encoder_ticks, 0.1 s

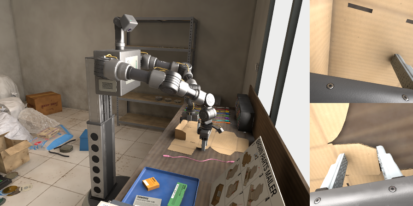R joints 84 4 -126 47 -54 22 -28, 644 -146 20, 1 8 -100, -16 -98 -8, 51. L joints 83 9 -113 80 -61 -2 64, 529 82 14, 1 -6 -100, 99 -13 2, 110. Torso joints 833. Base. Camera 638 -1296 611, -25 92 -29, 96 27 3
3009,2088,611,2586,1435,2297,1725,51,2988,2151,757,2955,1354,2022,2775,110,833,0,0,2048

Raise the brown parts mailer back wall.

3024,2066,608,2559,1421,2332,1717,50,2969,2139,747,2903,1367,2050,2741,110,832,0,0,2048
